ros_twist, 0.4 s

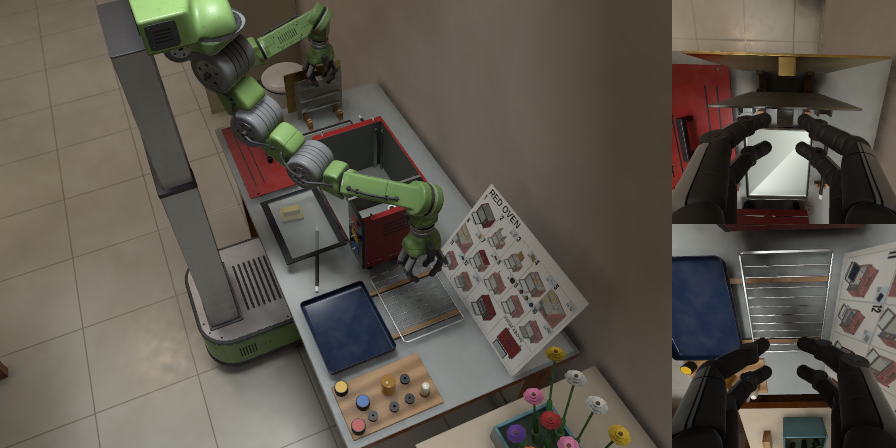R 407 -632 176, 0 -10 -99, 100 0 0, 30, tips 18 -23 147, 18 23 147, -18 23 146, -18 -23 147. L 459 229 189, 0 12 -99, 100 0 0, 29, tips 18 22 147, 18 -22 147, -18 -22 147, -18 22 146. Base. Camera -78 -1389 1442, 21 60 -77, 93 -38 -5

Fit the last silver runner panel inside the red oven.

right_twist: {linear: {x: 0.000, y: 0.000, z: 0.000}, angular: {x: 0.00, y: 0.00, z: 0.00}}
right_gripper: {position: 0.030}
right_thumb: {thumb_x: 0.000, thumb_y: 0.000, thumb_z: 0.000}
right_index: {index_x: 0.000, index_y: 0.000, index_z: 0.000}
right_middle: {middle_x: 0.000, middle_y: 0.000, middle_z: 0.000}
right_ring: {ring_x: 0.000, ring_y: 0.000, ring_z: 0.000}
left_twist: {linear: {x: 0.000, y: 0.002, z: -0.052}, angular: {x: 0.00, y: 0.00, z: 0.00}}
left_gripper: {position: 0.028}
left_thumb: {thumb_x: 0.000, thumb_y: 0.000, thumb_z: 0.000}
left_index: {index_x: 0.000, index_y: 0.000, index_z: 0.000}
left_middle: {middle_x: 0.000, middle_y: 0.000, middle_z: 0.000}
left_ring: {ring_x: 0.000, ring_y: 0.000, ring_z: 0.000}
cmd_vel: {linear: {x: 0.000, y: 0.000}, angular: {z: 0.000}}
